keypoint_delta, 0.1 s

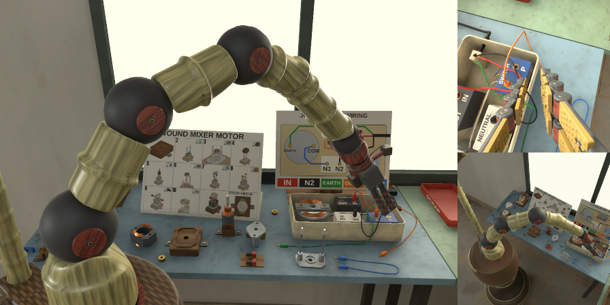R 447 645 960, 54 83 14, 28 -2 -96, 20. Base. Camera 792, -1 44 90, 100 2 0

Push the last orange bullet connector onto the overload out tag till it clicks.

R522510479466520496468520486 B500500500
